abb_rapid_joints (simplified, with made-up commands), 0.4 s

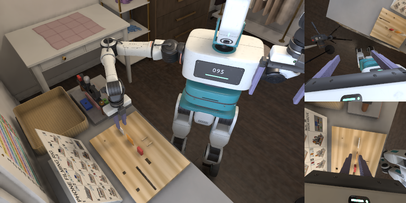R joints 68 84 -69 118 -92 90 -26, 360 -401 161, 0 0 -100, -86 52 0, 27. L joints 162 33 -117 91 147 -108 52, 325 183 536, 0 0 -100, 0 -100 0, 128. Torso joints 389. Base. Camera 915 -40 1052, -63 -22 -75, -32 95 -1
T_ROB_R: MoveAbsJ [67.6,84.4,-68.9,117.9,-92.5,90.2,-25.7], v10, fine, tool0;
T_ROB_R: g_MoveTo 27.1;
T_ROB_L: MoveAbsJ [161.6,33.4,-117.2,90.6,146.9,-108.1,52.0], v10, fine, tool0;
T_ROB_L: g_MoveTo 128.0;
Set_torso [388.7];
Set_base [0.0,0.0,0.0];

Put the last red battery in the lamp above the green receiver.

T_ROB_R: MoveAbsJ [70.4,67.9,-74.0,115.9,-97.5,91.0,-12.0], v300, fine, tool0;
T_ROB_L: MoveAbsJ [161.6,33.3,-117.2,90.5,147.0,-108.1,52.0], v10, fine, tool0;
